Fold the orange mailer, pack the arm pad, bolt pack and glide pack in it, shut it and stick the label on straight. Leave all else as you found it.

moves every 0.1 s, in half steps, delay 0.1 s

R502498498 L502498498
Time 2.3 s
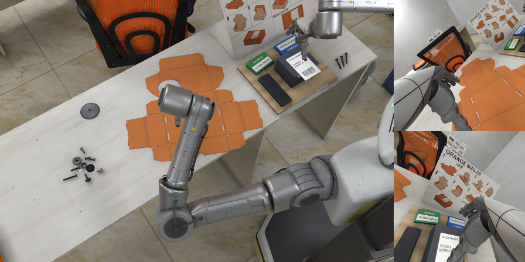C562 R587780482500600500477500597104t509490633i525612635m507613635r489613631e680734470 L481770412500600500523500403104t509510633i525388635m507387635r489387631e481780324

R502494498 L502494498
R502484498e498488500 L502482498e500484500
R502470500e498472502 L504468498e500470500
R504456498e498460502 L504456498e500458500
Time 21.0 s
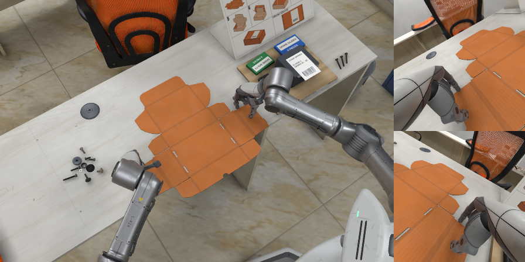C562 R541820438494597475434515574030t513518634i516583636m507547580r489544571e634796390 L452819378525597496543485411032t513482634i516416635m507453581r489456572e438779269

R500476502i500502500 L498474502
R496452506i500501500 L496452506
R496440506 L496440506
R500444504 L498444504
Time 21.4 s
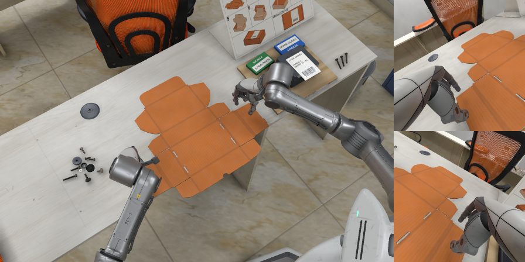C562 R540812439494597475434515574031t513518634i516584636m507547580r489544571e632791393 L451811379525597495543485411031t513482634i516417635m507453581r489456572e436775271

R500464502i500499500 L500464502
L502486500
hold
hold
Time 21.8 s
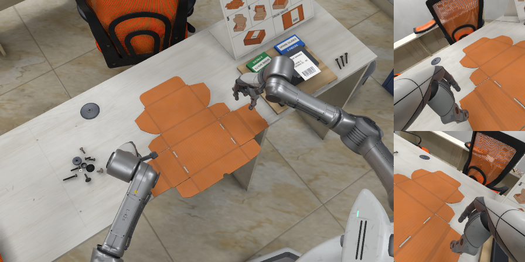C562 R540807439494597475434516574031t513518634i516583636m507547580r489544571e631789394 L451807379525597495543484411031t513482634i516417635m507453581r489456572e436773272

B500500501
B499499511
B498498528
B497496544
B496495552
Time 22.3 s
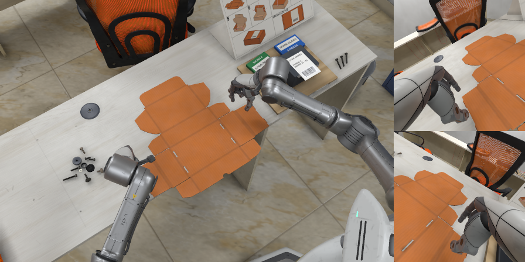C562 R531808436496597474430515570031t513518634i516583636m507547580r489544571e622789396 L445807371525597497548484414031t513482634i516417635m507453581r489456572e437773259

B496495551
B497496542
B498498525
hold
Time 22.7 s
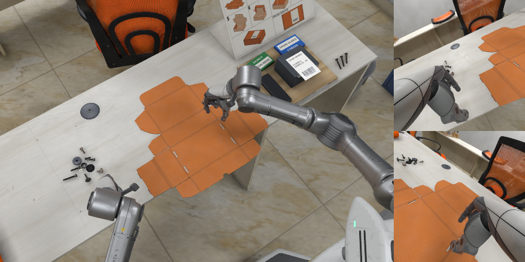C562 R511807425499597474421515559031t513518634i516583636m507547580r489544571e609789398 L435807349526597501560485421031t513482634i516417635m507453581r489456572e441773240

hold
R504498500
hold
hold
